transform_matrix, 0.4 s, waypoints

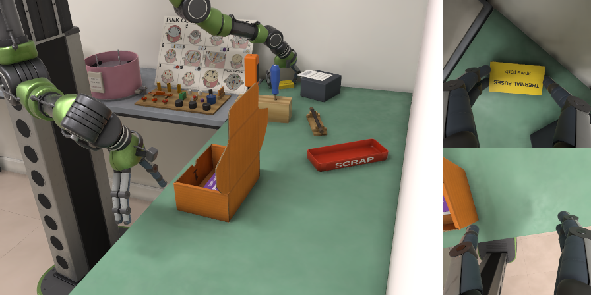R 489 -271 123, 21 1 -98, 7 -100 0, 126, tips 0 -76 146, 12 74 147, -12 74 147. L 364 752 20, -21 23 -95, 75 66 -1, 85, tips 0 51 146, 12 -51 147, -12 -51 147. Base. Camera 1090 -875 696, -47 74 -48, 86 51 -5
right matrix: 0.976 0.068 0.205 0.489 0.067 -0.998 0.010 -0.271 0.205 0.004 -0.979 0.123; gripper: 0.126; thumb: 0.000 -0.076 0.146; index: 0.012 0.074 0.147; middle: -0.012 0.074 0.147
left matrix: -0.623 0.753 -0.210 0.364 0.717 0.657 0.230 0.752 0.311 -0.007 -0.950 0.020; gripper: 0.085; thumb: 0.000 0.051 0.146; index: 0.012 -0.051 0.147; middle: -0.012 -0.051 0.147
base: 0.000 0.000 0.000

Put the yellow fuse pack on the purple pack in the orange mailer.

right matrix: 0.976 0.068 0.205 0.489 0.067 -0.998 0.011 -0.270 0.206 0.003 -0.979 0.123
left matrix: -0.623 0.753 -0.212 0.365 0.717 0.658 0.231 0.750 0.313 -0.008 -0.950 0.055; gripper: 0.070; thumb: 0.000 0.043 0.146; index: 0.012 -0.041 0.147; middle: -0.012 -0.045 0.147
